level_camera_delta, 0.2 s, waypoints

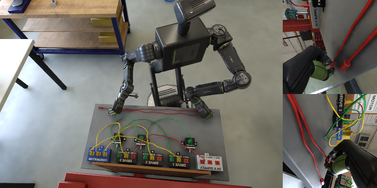R -296 1108 453, -76 65 -4, 5 -1 -100, 1, tips 15 34 124, 17 57 126, 6 44 71, -10 40 63, -21 39 57. L 379 1116 416, 76 64 3, -3 -1 100, 0, tips 15 -37 123, 17 -60 125, 7 -44 65, -10 -40 58, -22 -41 53. Base. Camera 1137, -7 88 47, 100 8 0

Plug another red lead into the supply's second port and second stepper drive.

R512468482492510492499t501511497i501489496m500500497r500500497l501501498 L499469499500499508500t501493498i501511497m500499498r500499499l500499498 B500500500
